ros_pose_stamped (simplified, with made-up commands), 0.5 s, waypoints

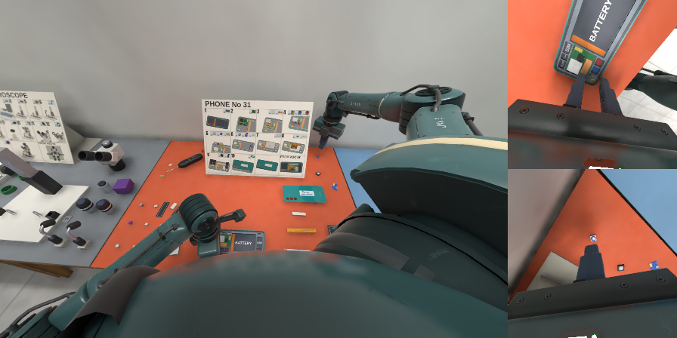R 417 -634 70, -1 -1 -100, -97 -24 1, 0. L 302 -51 32, -1 -1 -100, -91 41 0, 25. Base. Head -34 47. Camera 95 -45 558, 56 -39 -73, -56 -83 0
right_pose: {position: {x: 0.4168, y: -0.6336, z: 0.0698}, orientation: {x: 0.786, y: -0.618, z: 0.000, w: 0.005}}
right_gripper: {position: 0.0000}
left_pose: {position: {x: 0.3022, y: -0.0514, z: 0.0317}, orientation: {x: 0.545, y: -0.838, z: 0.002, w: 0.005}}
left_gripper: {position: 0.0250}
base: {forward: 0.0000, left: 0.0000, turn_left: 0.000}
head: {pan: -0.599, tilt: 0.820}

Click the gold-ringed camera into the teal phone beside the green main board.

right_pose: {position: {x: 0.4170, y: -0.6336, z: 0.0696}, orientation: {x: 0.786, y: -0.618, z: 0.000, w: 0.005}}
left_pose: {position: {x: 0.3015, y: -0.0491, z: 0.0327}, orientation: {x: 0.665, y: -0.746, z: 0.001, w: 0.006}}
base: {forward: 0.0000, left: 0.0002, turn_left: 0.000}
head: {pan: -0.597, tilt: 0.820}
